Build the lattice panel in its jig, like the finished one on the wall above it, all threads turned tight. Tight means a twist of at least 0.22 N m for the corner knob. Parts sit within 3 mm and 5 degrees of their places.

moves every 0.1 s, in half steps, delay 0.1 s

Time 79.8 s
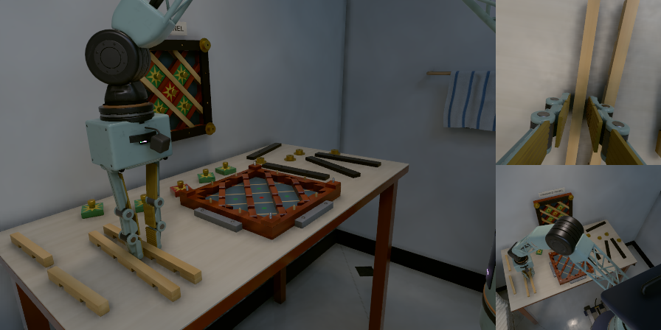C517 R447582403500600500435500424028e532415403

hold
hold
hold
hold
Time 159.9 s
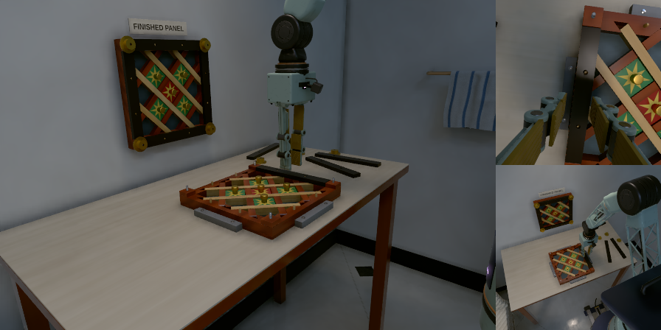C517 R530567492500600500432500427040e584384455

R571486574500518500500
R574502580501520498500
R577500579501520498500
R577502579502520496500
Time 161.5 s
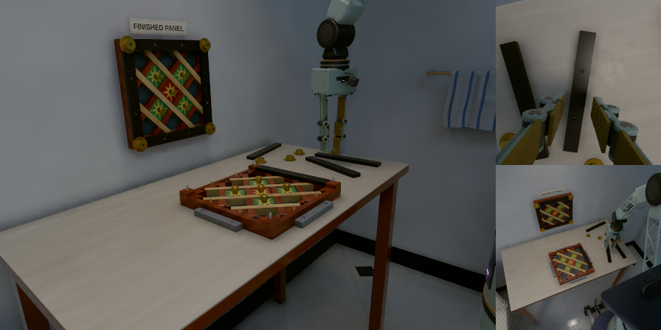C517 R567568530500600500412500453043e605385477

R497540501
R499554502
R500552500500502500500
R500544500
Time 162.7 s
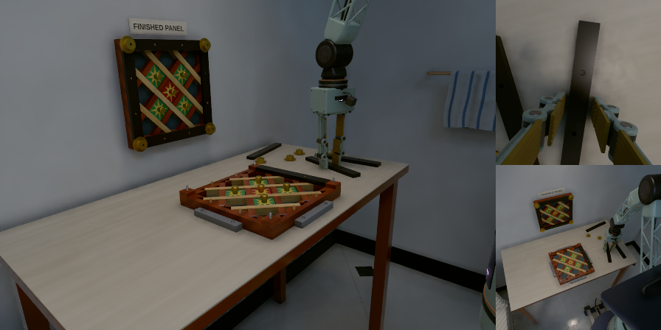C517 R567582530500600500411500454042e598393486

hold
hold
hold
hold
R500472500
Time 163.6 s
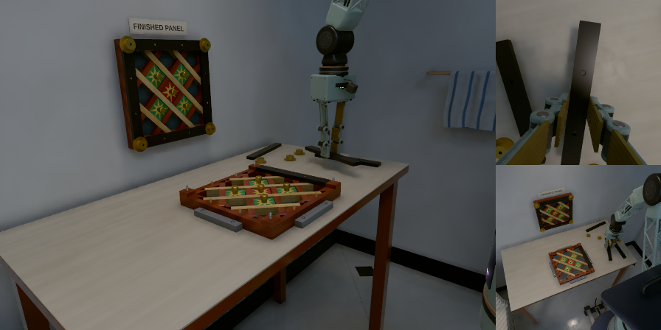C517 R567573530500600501411500454029e602387479

R434468430498492499500
R422496418498492499500
R421498416497490501500
R421500416497490503500
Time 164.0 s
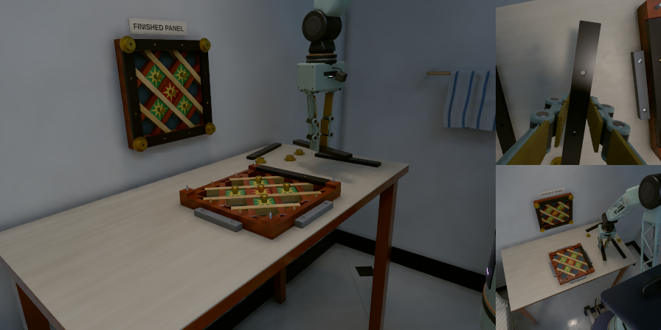C517 R553563515501600502414502449029e599382466

R423502415497490503500
R423502415497490503500
R423500415497490503500
R421500416497490503500
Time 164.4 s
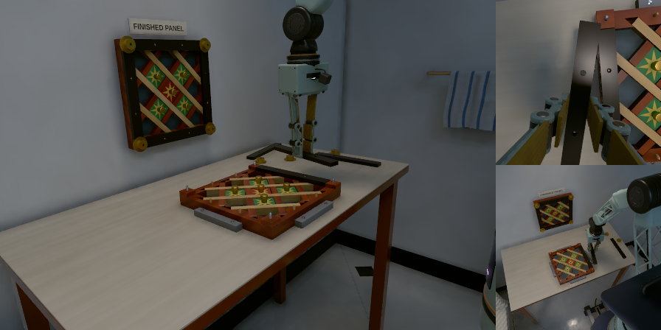C517 R539563500501600502418502443029e590381456

R421502416497490503500
R421502416497490503500
R422502414495490502500
R422502414495490502500
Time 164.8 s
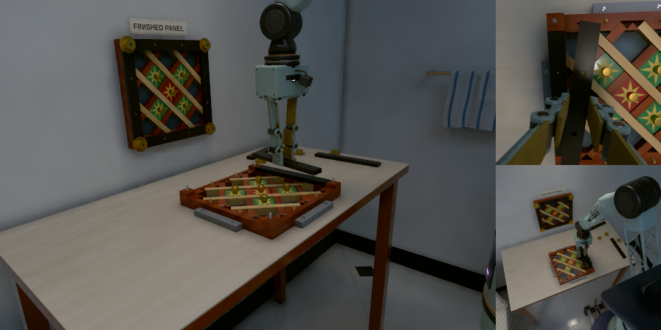C517 R521563480501600502422502437029e581383447

R421502416496490505500
R421502416496490505500
R421500416497492503500
R422502414497492503500
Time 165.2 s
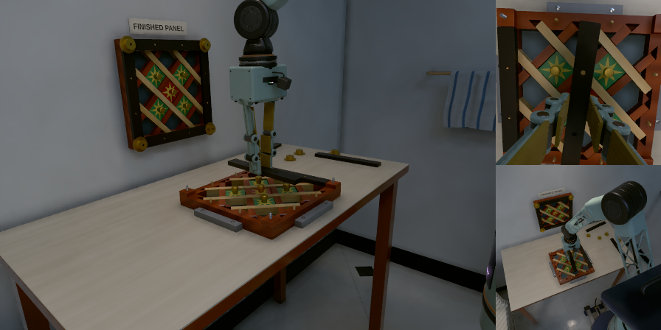C517 R505563463501600501427502432029e572385437

R422502414497490503500
R425506417497490503500
R428514423497492503500
R448530445497494503500
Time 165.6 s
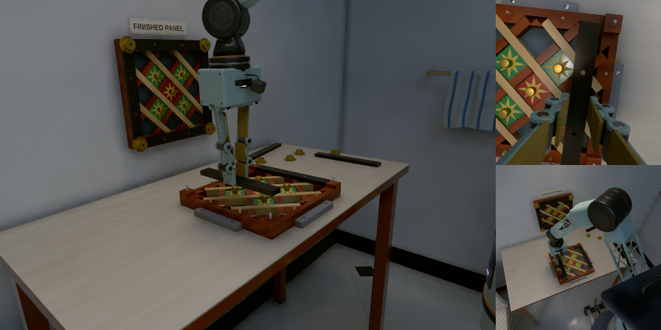C517 R489564446501600501431502427029e564389428

R470538468497496503500
R490528489
R497512497
hold
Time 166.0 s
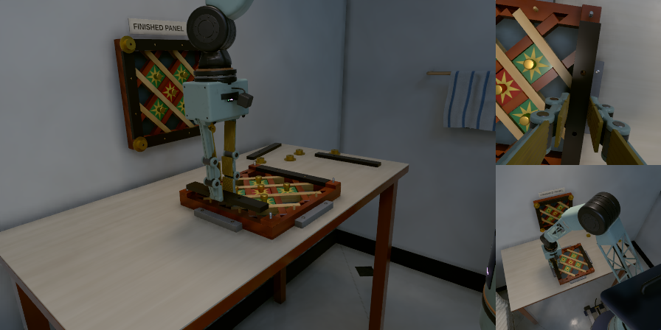C517 R483570440501600501433501426029e556394424

hold
R500506500
R500514500
R500518500
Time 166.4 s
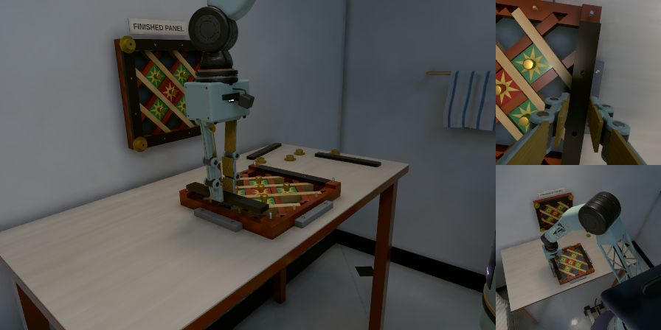C517 R483570440500600500433500426029e556394425

R500518500
R500518500
R500520500
R500512500
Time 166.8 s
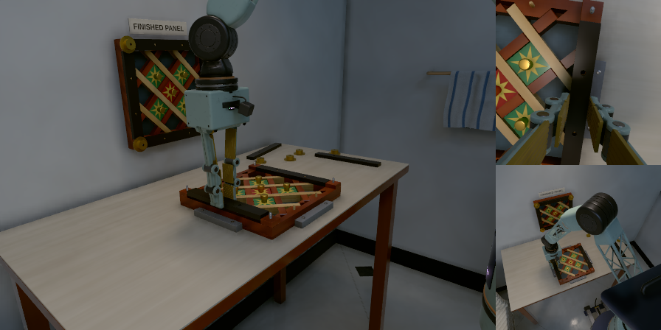C517 R483574440500600500433500426029e554396425

hold
hold
hold
R500500500500500500511
hold
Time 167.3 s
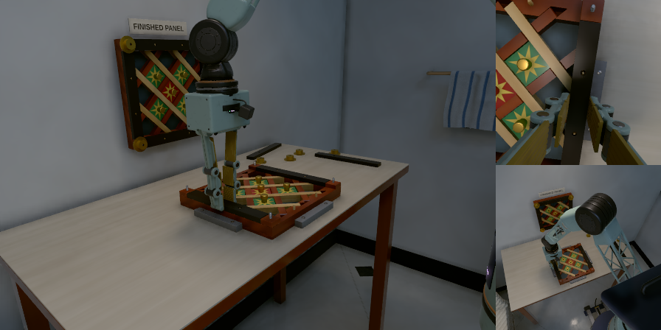C517 R483575440500600500433500426029e553397425

hold
hold
hold
hold
R499476502
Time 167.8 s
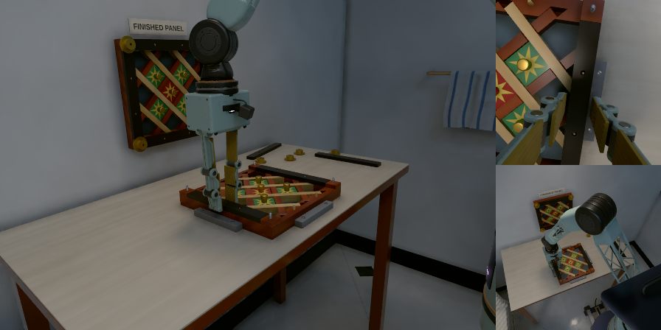C517 R483575440500600500433500426040e553397425

R504450506
R526434526
R547444548500500500503
R564464569
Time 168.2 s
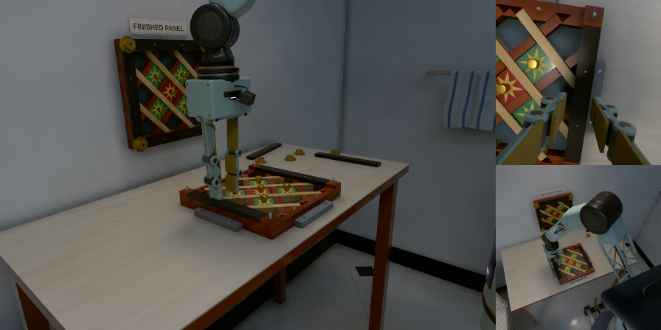C517 R485567442500600500433500425040e559392425

R570486576
R575502583
R577502583
R575500583
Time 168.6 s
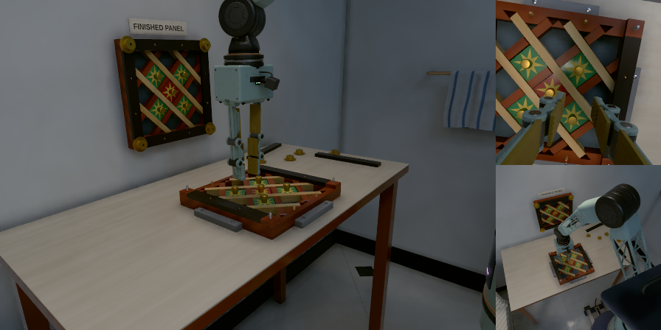C517 R499562457499600499433499426043e570386434

R576500581
R576500581
R575502583
R576502581
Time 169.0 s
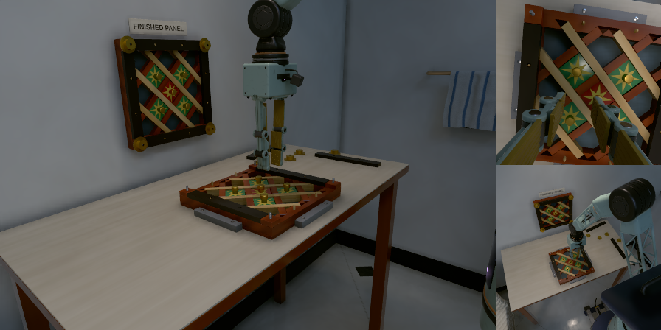C517 R513562472499600499433498425043e579383443

R576502581
R575500583
R575500583
R575500583
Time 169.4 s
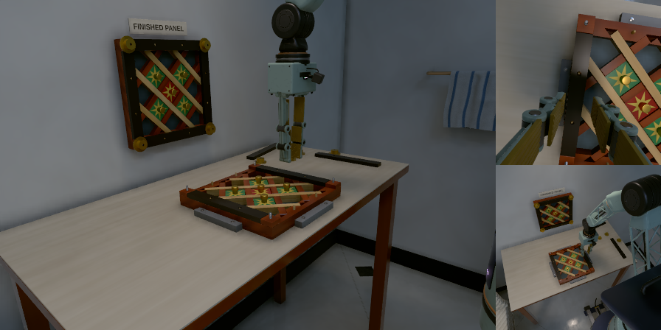C517 R531563490499600499433498425043e587381452

R575502583
R575502583
R577502583
R575500583
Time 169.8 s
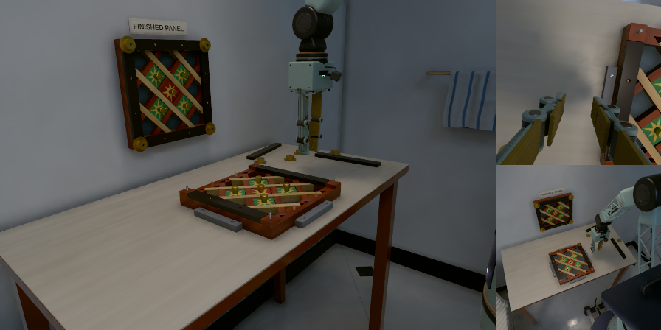C517 R544562505498600499433498426043e596381462

R575502583
R575502583
R575502583
R575500583
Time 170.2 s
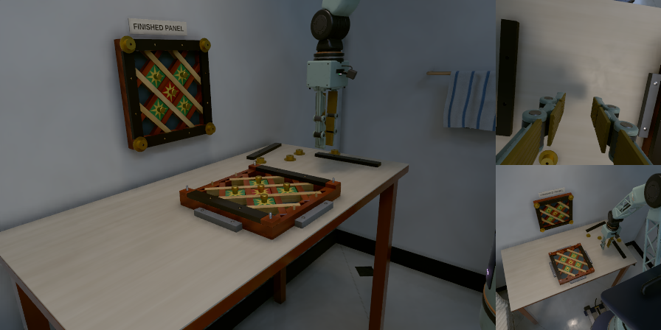C517 R562563524498600499433498425043e605382471

R576502581
R575506583
R570512576
R551526554
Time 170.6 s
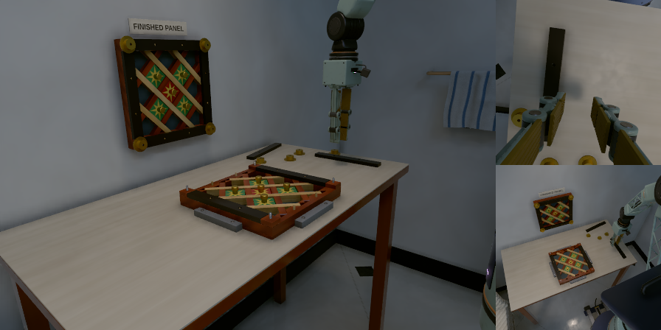C517 R578563541498600499433498425043e613384480

R530534532
R512526514
hold
hold
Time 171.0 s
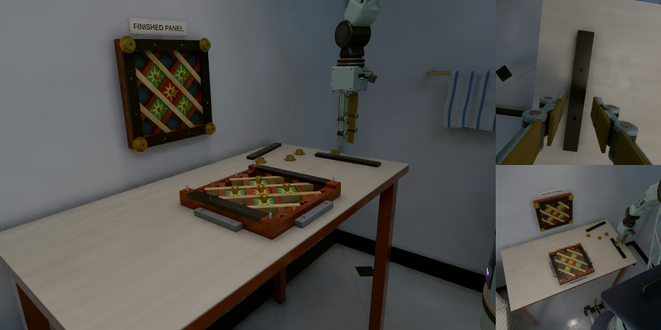C517 R585568549499600499433498425043e616387488

hold
hold
R500520500500498500500
R500540500
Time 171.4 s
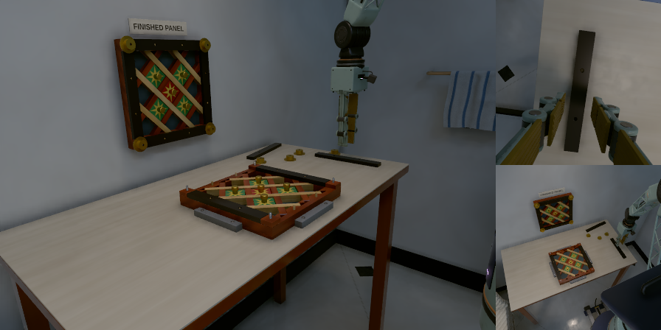C517 R585568549500600500433500425043e615387487

R499554502
R498552499
R500546500
R501536498
